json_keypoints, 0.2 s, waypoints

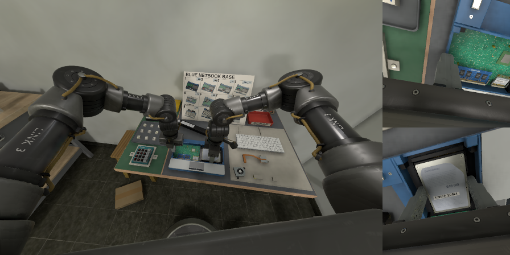R 458 -153 18, 1 1 -100, -97 25 0, 69. L 506 44 27, 0 0 -100, -24 -97 0, 0. Base. Camera 125 -8 612, 67 -7 -74, -11 -99 0
{"right": {"points": [456.9, -153.7, 138.4, 500.7, -164.2, 18.6, 414.5, -141.6, 18.2]}, "left": {"points": [505.3, 44.2, 146.8, 503.1, 34.6, 26.8, 508.0, 54.0, 26.9]}, "base": [0.0, 0.0, 0.000]}

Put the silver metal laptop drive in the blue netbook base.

{"right": {"points": [453.9, -170.5, 132.3, 492.7, -179.3, 12.4, 415.8, -160.2, 12.3]}, "left": {"points": [506.0, 44.4, 133.3, 503.0, 34.3, 13.3, 508.1, 55.1, 13.3]}, "base": [0.5, 0.0, 0.000]}
